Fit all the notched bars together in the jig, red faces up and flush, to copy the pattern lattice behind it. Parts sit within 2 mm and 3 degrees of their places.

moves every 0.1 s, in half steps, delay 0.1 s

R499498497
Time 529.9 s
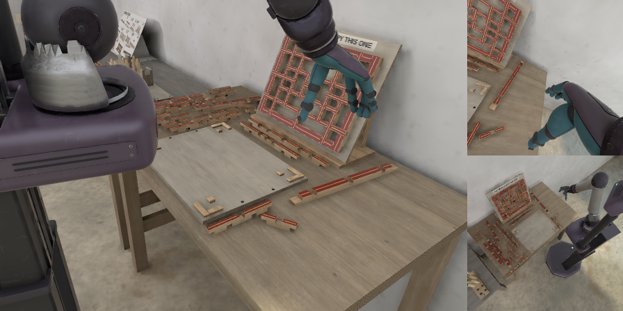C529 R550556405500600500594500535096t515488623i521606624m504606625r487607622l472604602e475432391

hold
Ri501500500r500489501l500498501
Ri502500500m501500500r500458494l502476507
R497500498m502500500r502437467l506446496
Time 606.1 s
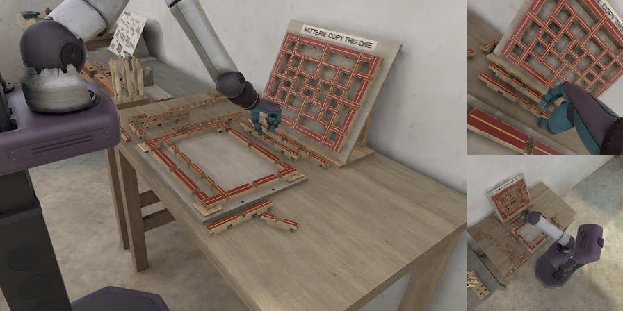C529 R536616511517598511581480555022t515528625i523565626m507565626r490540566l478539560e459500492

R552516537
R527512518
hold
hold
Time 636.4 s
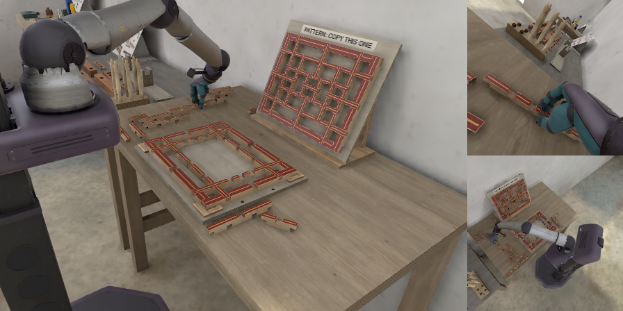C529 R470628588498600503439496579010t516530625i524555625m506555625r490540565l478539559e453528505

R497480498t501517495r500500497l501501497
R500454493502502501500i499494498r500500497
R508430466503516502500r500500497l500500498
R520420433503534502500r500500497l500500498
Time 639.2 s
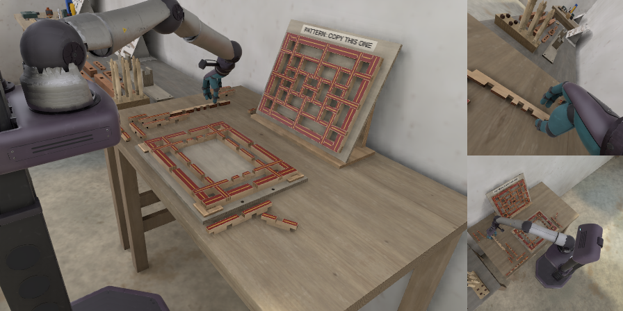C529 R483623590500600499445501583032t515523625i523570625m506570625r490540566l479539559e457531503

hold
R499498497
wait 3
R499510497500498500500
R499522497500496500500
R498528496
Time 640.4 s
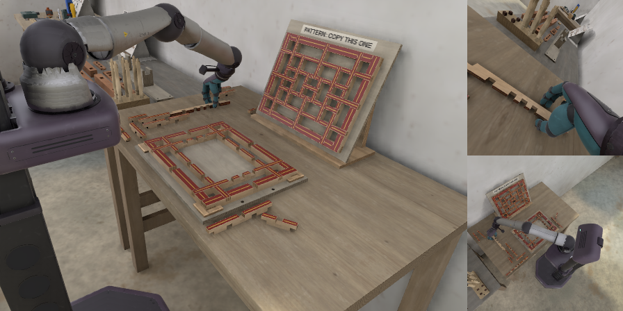C529 R483628590500600500443501582032t515523625i523570625m506570625r490540566l479539559e457537503

hold
hold
hold
R499500497502500501500
Rt499507499i500496500m500496500
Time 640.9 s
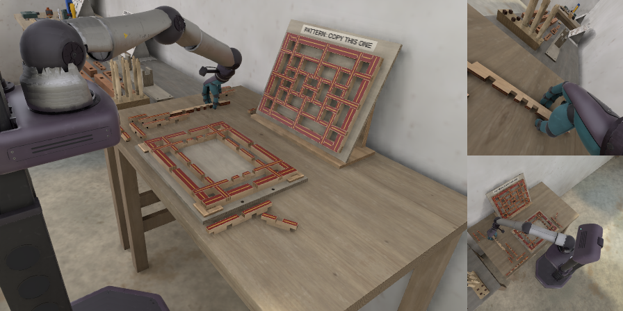C529 R483628590500600500443501582032t516523625i523570625m506570625r490540566l479539559e457538503

hold
Ri500496500m500496500
Rt500504500i500496500m500496500
Ri500496500m500496500
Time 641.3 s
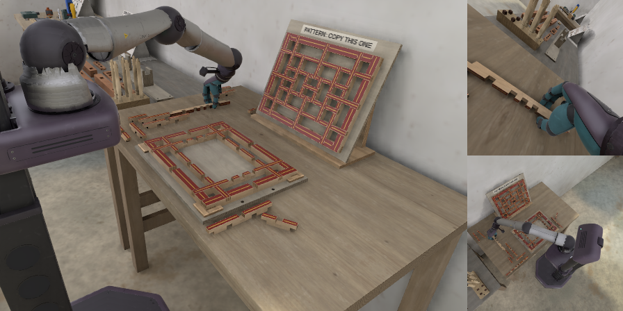C529 R483628590500600500443500582023t515528624i523566625m506566625r490540566l479539559e458538503

Rt500499500i500496500m500496500
Ri500496500m500496500
Ri500496500m500496500
Ri500501500m500496500
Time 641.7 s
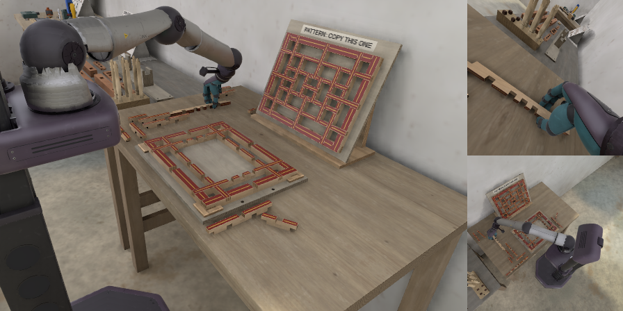C529 R483628590500600500443500582018t515527624i523561625m506561625r490540566l479539559e458538503

Ri500499500m500501500
Rt501510498i500496499m500497499r500500499
Rt502519494i499491497m500492496r500500497l500500498
Rt503525491i498488495m499488494
Rr500500497l501500497
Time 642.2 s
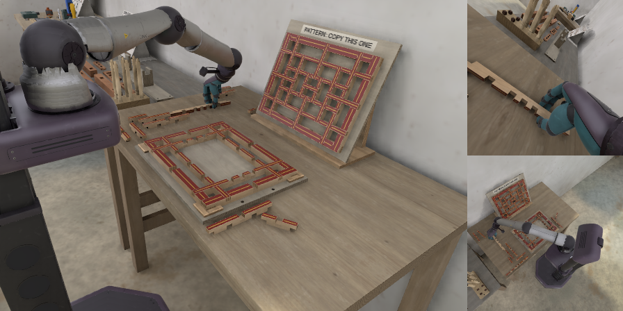C529 R483629590500600500443500582015t515530624i524560625m507560625r490540564l479539558e458538503

Rt502523492i498487495r500500497
Ri498487496l500500498
Rr500500497l500500498
hold
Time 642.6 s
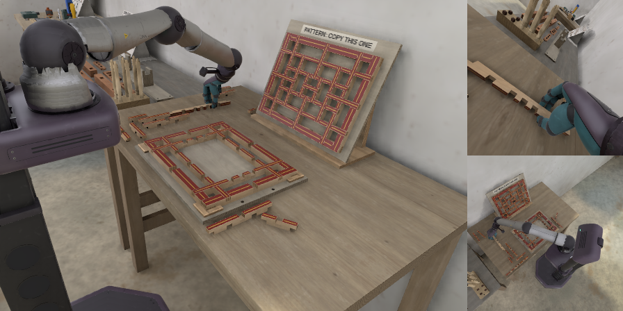C529 R483629590500600500443500582014t515530624i524560625m506559625r491540561l479539555e458538503

Rr499500497l500501498
hold
R498496496
R498472496r500501498l500501498
R500446493500502500500
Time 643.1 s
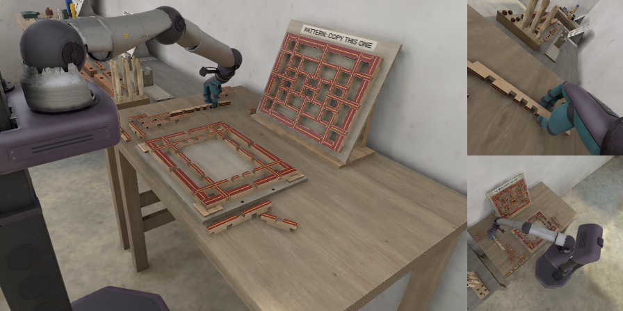C529 R483628590500600500443500582014t515530624i524560625m506559625r490540558l479540553e457537503

R501422478500514500500e491396495
R504414456500528500500r500502499l500501499e486360485
R506420434500538500500e482344471
R507442405500550500500e486346457
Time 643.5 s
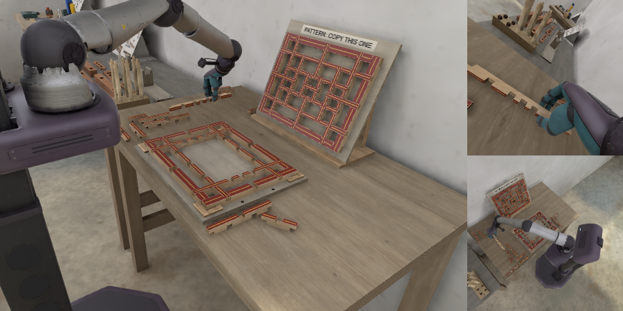C529 R484617586500600500452500588014t515530624i524560625m506559624r490542556l478542551e455516501

R509466376500558500500
R510484354498564499500
R512492343498568499500
R510496351497564501500
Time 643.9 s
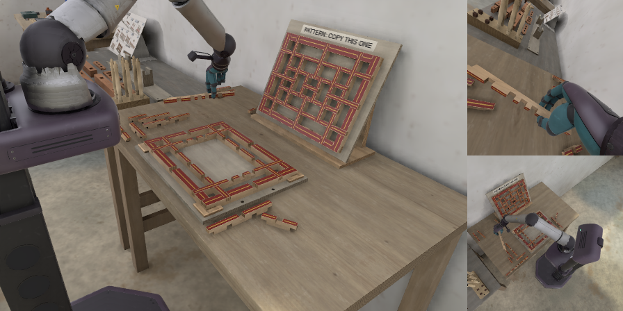C529 R485611570500600501479499598014t515530624i524559625m506559624r490543556l478542551e455498494

R510498367497556501500e545434413
R506500381497548501500e527450433
R504502380497550501500e478456474
R504502373497554501500e435460509
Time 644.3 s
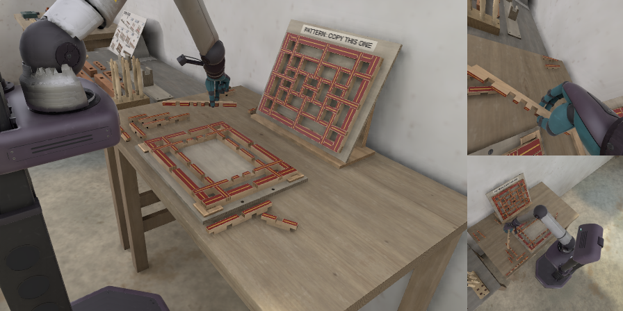C529 R488610545500600501516499599014t515530624i524559625m506559624r490543556l478542551e459483479

R509498364498560499500e417466524
R516496352498566499500e420474523
R519496343500572500500
R520496336500574500500
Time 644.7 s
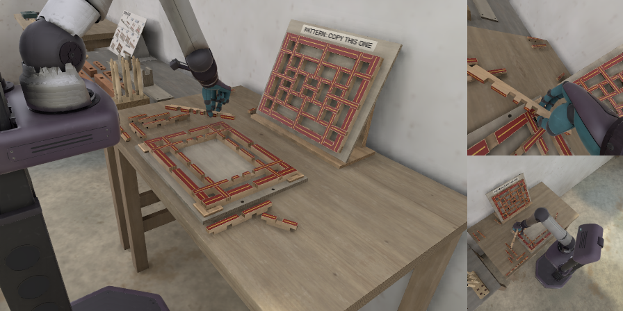C529 R489611522500600500549500587014t515530624i524559625m506559624r490543556l478542551e446477482

R520496334501574498500
R517496334499574497500
R517496334498576499500e482504511
R516496336498576499500e495508509
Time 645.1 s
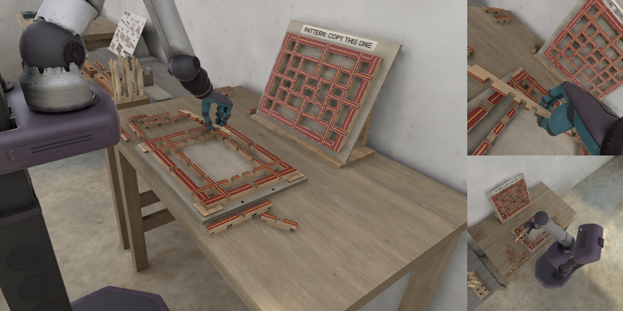C529 R492610494500600500581500559014t515530624i524559625m506559624r490543556l478542551e441477484

R517498334500576500500e511510504
R517498334500574500500i498487495m500489496e528512500
R517498334500574500500
R514498335500574500500
